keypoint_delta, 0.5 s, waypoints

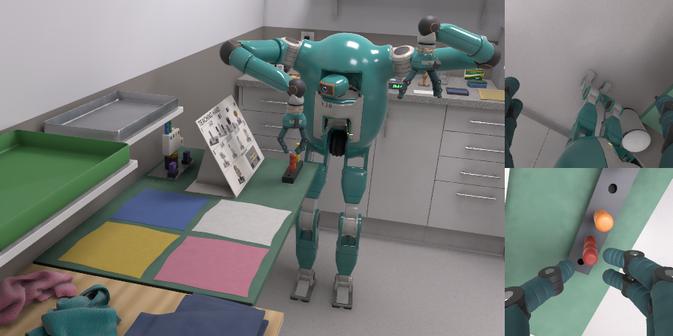R 172 661 1915, -1 100 0, 99 1 17, 27, tips 0 -22 146, 12 22 147, -12 21 146. L 607 422 1869, 0 100 0, -96 0 -27, 126, tips 0 75 145, 12 -74 147, -12 -74 147. Base. Camera 776, 1 36 93, 100 -3 0

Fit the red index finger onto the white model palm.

R500527502495500496504500497t500500500i500500500m500500500 L500500500 B500500500
